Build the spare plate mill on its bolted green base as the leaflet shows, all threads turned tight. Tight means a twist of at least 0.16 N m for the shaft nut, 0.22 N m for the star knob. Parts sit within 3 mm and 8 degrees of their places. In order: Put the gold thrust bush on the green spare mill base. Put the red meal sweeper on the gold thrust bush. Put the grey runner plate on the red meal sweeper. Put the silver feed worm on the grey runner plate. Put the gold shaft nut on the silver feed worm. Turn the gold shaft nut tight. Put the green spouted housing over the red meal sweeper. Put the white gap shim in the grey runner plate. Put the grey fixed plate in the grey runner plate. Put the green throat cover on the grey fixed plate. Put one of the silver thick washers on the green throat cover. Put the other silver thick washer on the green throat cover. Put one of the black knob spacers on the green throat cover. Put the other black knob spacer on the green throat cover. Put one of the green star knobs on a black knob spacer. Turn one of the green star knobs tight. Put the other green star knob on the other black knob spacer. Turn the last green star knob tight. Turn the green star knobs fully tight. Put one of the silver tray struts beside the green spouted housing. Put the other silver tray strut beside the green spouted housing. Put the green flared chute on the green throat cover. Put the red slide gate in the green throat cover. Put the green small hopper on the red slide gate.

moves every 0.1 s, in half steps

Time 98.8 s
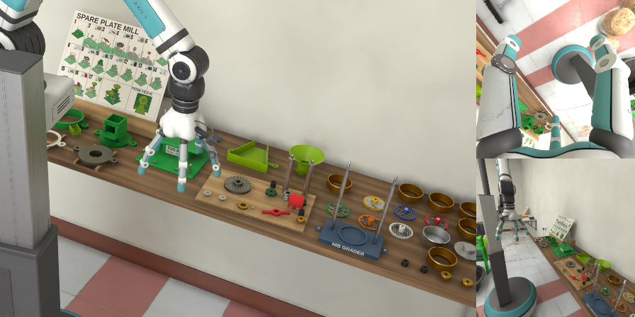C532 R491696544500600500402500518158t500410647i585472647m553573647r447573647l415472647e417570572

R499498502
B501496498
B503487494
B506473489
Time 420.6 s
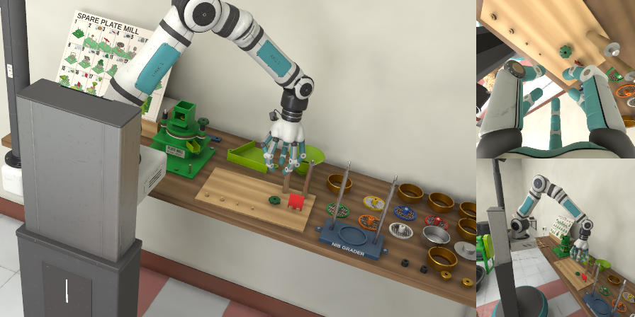C532 R563742627496599485586496449053t500461647i530490647m519526647r481526647l469490647e490622602

R500508506t500503499i493502498m496494498r504494498l507502498
R502508504503498497500t500501500i499500500m500499500r501499500l501500500
R502508504t500503500
R500508506503498500500t500508498i494502497m496494497r504494497l506502497
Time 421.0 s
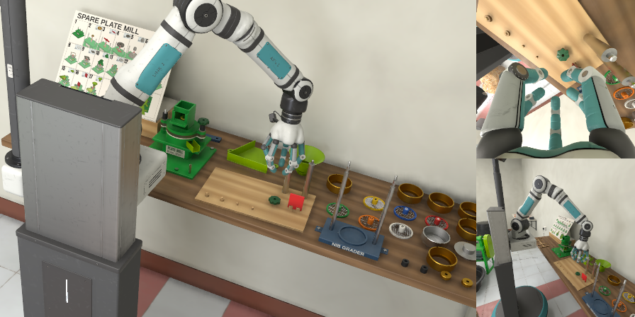C532 R564745628497599487587496450045t500466647i527491646m517523646r483523646l473491646e491622602

R500508506t500501500i502500500m501501500r499501500l498500500
R500508503t500500501
R500510503501500498500t500498501
R500510503i502499501m501502501l498499501
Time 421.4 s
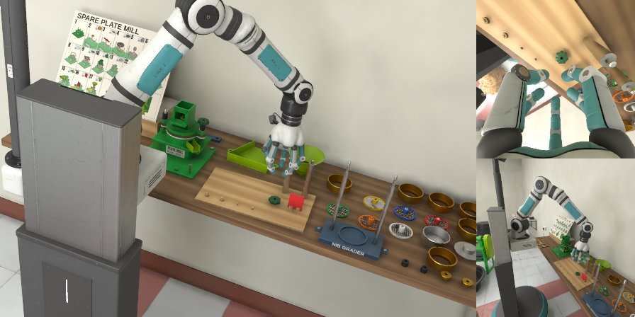C532 R564747630497599488587497451044t500469647i528491646m518524646r483524646l472491646e492623603

R499508502503498500500
R499508502
R500510500
R500510503501500498500
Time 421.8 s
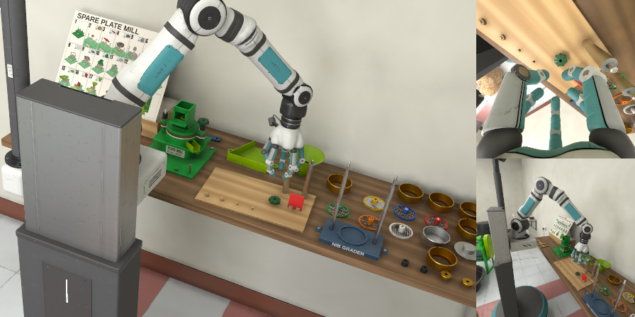C532 R565749630497599489587497452045t500469647i529490647m518525647r482524646l471491647e493624604

R500510503
R499510502
R500510500501498498500
R500508500
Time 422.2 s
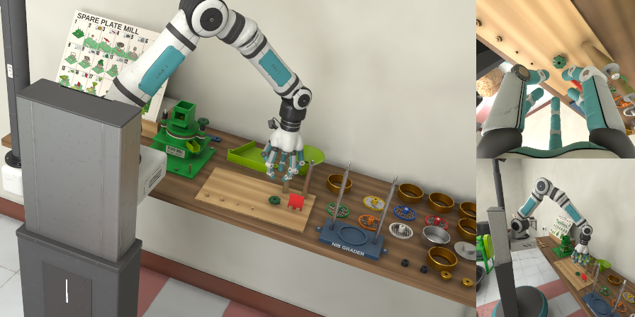C532 R565752631498599490588497452045t500469647i529490647m518525647r482524646l471491647e495625604

R498508499
R497510500
R499524502
R500538503503500500500
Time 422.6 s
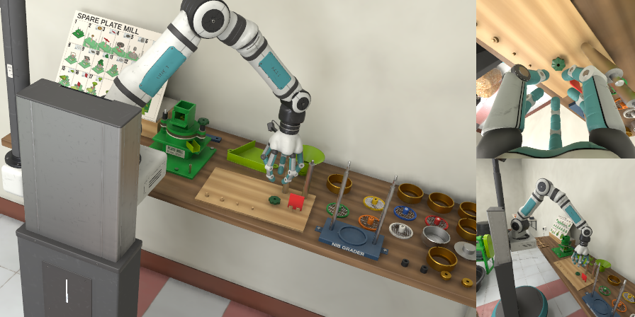C532 R565755631498599490588497452045t500469647i529490647m518525647r482524646l471491647e496626605

R500546503
R498546499
R498532499
hold
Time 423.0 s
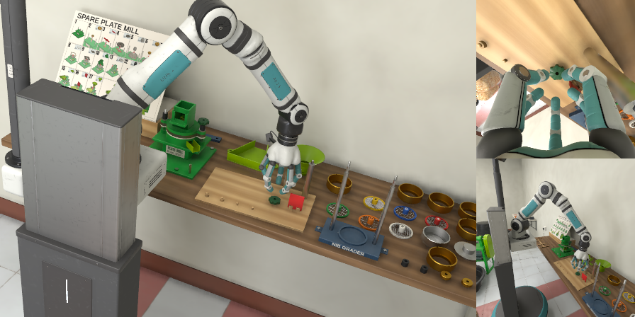C532 R565765632498600491588498452045t500469647i529490647m518525647r482524646l471491647e500631607

hold
hold
R498516499500498500500
R498536499
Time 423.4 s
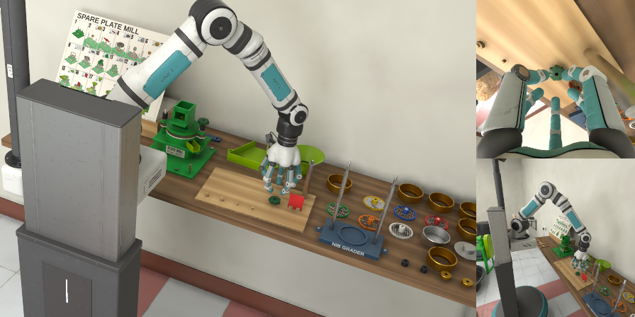C532 R565766632498600491588497453045t500469647i529490647m518525647r482524646l471491647e501631607

R497548497
R498546499
R498536499
R498524499
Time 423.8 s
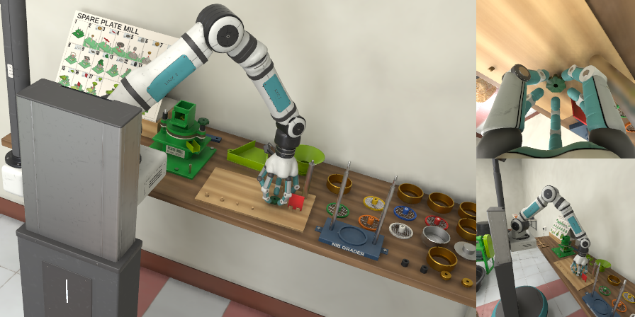C532 R565775632498600491588498453045t500469647i529490647m518525647r482524646l471491647e506636609

R497512497
hold
hold
Rt500502500i498501500m499499500r501499500l502500500
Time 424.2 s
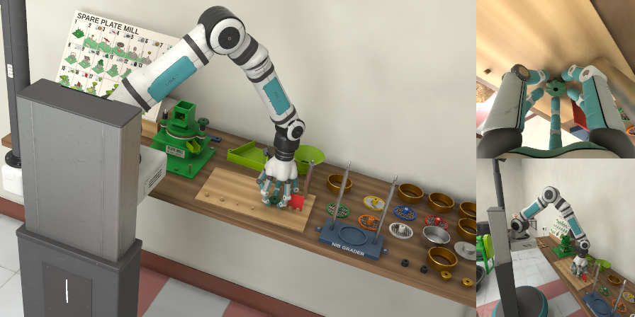C532 R565777632498600491588497453045t500469647i529490647m518525647r482524646l471491647e506637610

Rt500505500i495502500m497496500r503497500l505501500
hold
Rt500505500i495502500m497496500r503496500l505502500
Rt500505500i495502500m497496500r502496500l505502500
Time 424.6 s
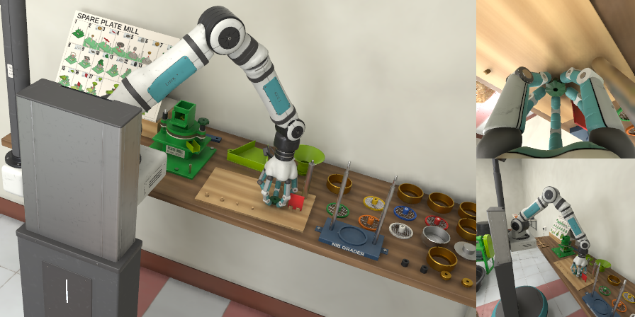C532 R565777632498600491588497453035t500475647i524492647m515521647r485521646l476492647e506637610

Rt500505500i495502500m497496500r502496500l505502500
Rt500500499i499500500m500499500r503496500l501500500
Rt500504498i494501497m496495497r503496497l506502497
Rt500508496i489503494m493490494r507491494l512504494
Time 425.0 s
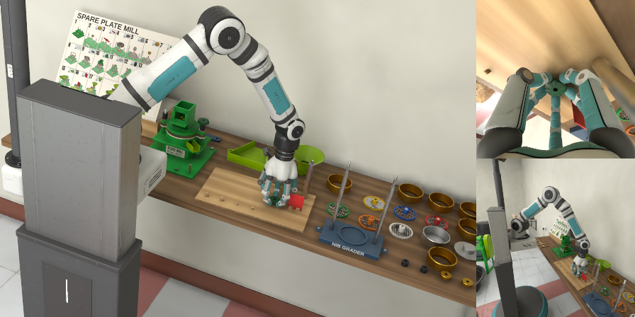C532 R565777632498600491588497453032t500476647i523493647m514520647r486519647l477492647e506637610

Rt500512494i484505491m490486491r509488491l516505491
Rt500511495r509488493
hold
Rm491488493r508489494l515504493
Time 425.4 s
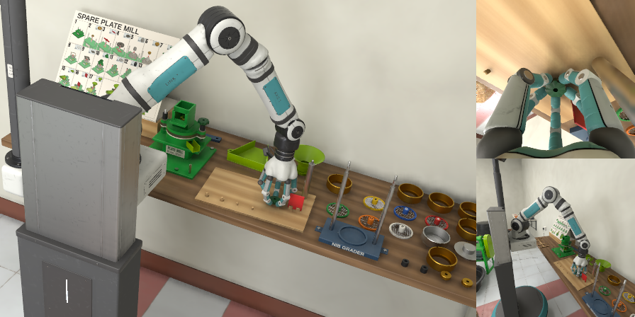C532 R565777632498600491588497453030t500477646i522493646m514519646r487519646l478493646e506637610

hold
hold
R498474499
R497448500501498498500
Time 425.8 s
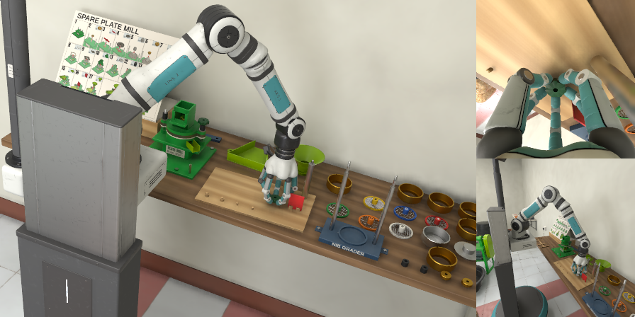C532 R565774632498600491588497453030t500477646i522493646m514519646r486519646l478493646e506636609

R490424505501496498500
R477414512500492500500
R457412529500484500500
R438420542500474500500
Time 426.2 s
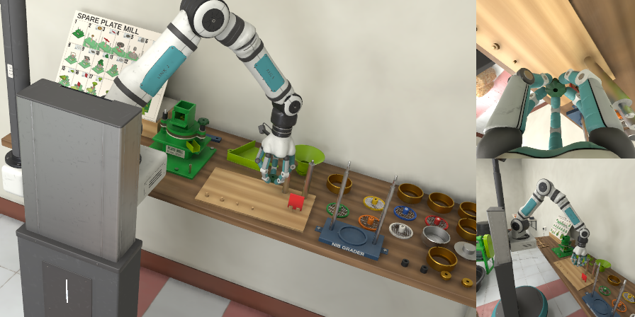C532 R559757636500600492592497461030t500477646i522493646m514519646r486519646l478493646e495626607

R422436551500468500500
R414452558500466500500
R411460561500464500500i486506493
R411462561502464501500
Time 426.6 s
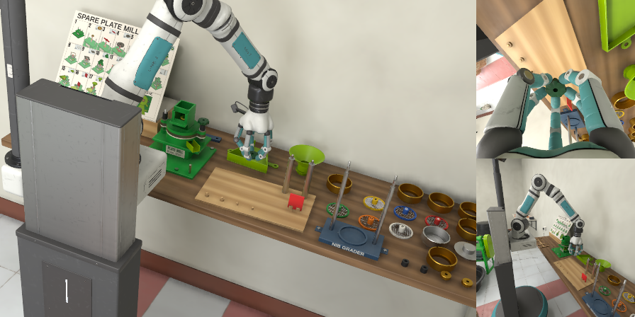C532 R541747649503600492599496486030t500477646i522493646m514519646r486519646l478493646e480618607

R411464561502464501500
R411464561500464500500
R410464562500464500500
R408462561500464500500
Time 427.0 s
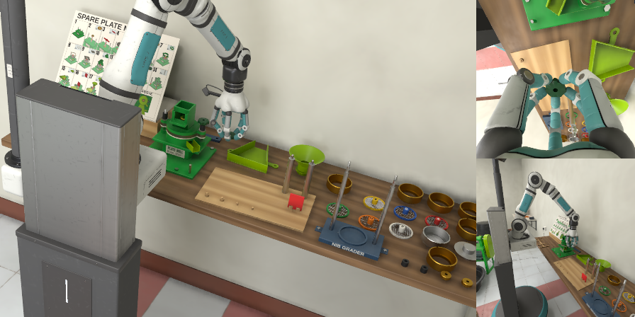C532 R522739663505600493599496513030t500477646i522493646m514519646r486519646l478493646e468614607

R411462561502464501500
R412464559499462502500
R412464559499462502500
R413464562500464500500i486505493r509489493l516503492
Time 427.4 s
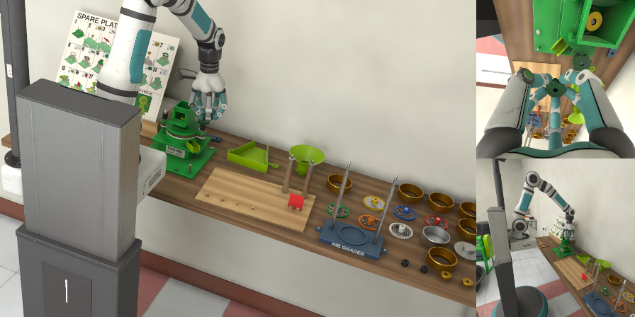C532 R503731676508599493592495540030t500477646i522493646m514519646r486519646l478493646e460612606

R411468563500464500500
R410474562499464502500
R410486562497462500500
R410498562498462499500
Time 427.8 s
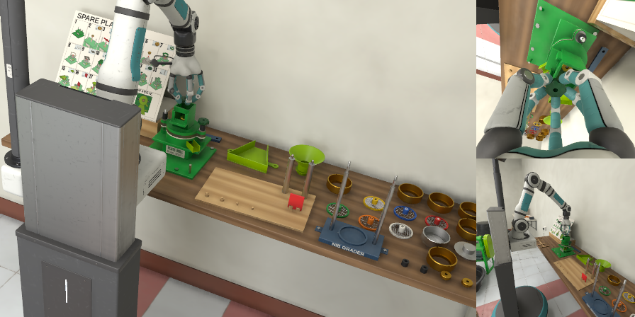C532 R484727690510599494577496563030t500477646i522493646m514519646r486519646l478493646e455612609

R415512559500466500500
R426524550499470502500
R450540534499478502500
R472550518500488500500
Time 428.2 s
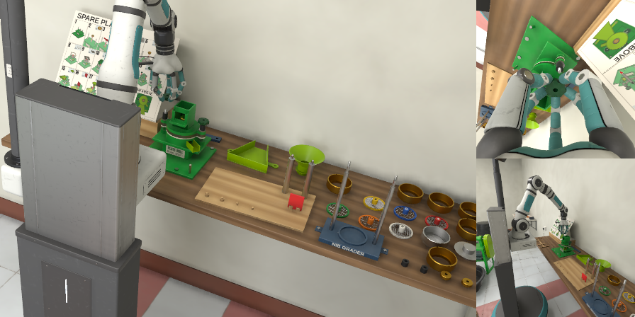C532 R470734701512599495563496577030t500477646i522493646m514519646r486519646l478493646e451615618

R490546505
R497536500502498501500
R500520497
hold
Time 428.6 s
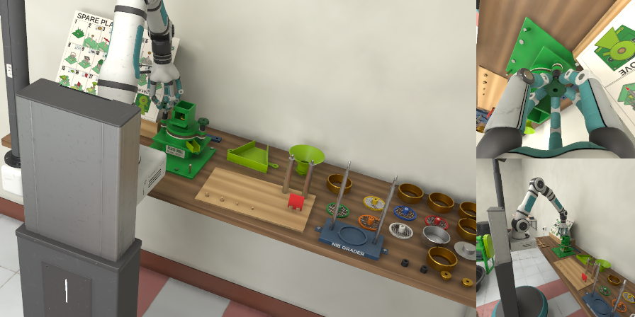C532 R469741701512599495562496578030t500477646i522493646m514519646r486519646l478493646e452618623

hold
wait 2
R503498497
R505498497
Ri486504493m492487493
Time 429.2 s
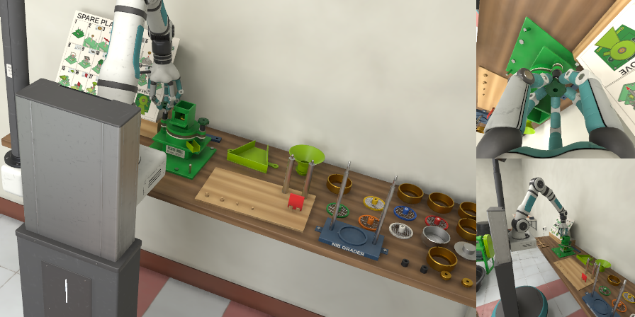C532 R470741701512599495562496578030t500477646i522493646m514519646r486519646l478493646e452617623

hold
hold
R500502497
R500506497
